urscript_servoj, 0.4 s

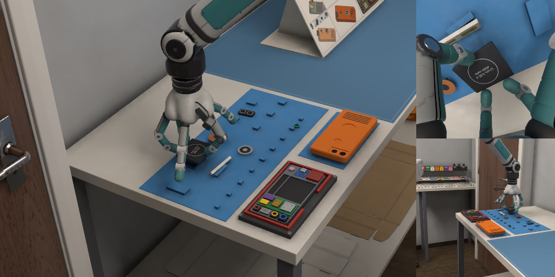R joints -24 68 64 0 48 9, 675 273 36, 0 0 -100, 97 26 0, 54, tips 0 -35 138, 117 -38 125, 20 29 137, -19 29 137, -111 -36 130. Torso joints 818. Base. Camera -211 1068 874, 60 -57 -57, -72 -69 -6
servoj([-0.4160, 1.1860, 1.1131, 0.0005, 0.8378, 0.1567])
rq_move(168)
set_thumb([0.000, -0.035, 0.138])
set_index([0.117, -0.038, 0.125])
set_middle([0.020, 0.029, 0.137])
set_ring([-0.019, 0.029, 0.137])
set_little([-0.111, -0.036, 0.130])
set_torso([0.818])
set_base([0.000, 0.000, 0.0000])

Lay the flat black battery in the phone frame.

servoj([-0.4250, 1.1022, 1.2641, 0.0004, 0.7778, 0.1702])
rq_move(193)
set_thumb([0.000, -0.026, 0.133])
set_index([0.118, -0.038, 0.124])
set_middle([0.018, 0.022, 0.135])
set_ring([-0.017, 0.023, 0.134])
set_little([-0.112, -0.036, 0.129])
set_base([0.000, 0.000, 0.0001])
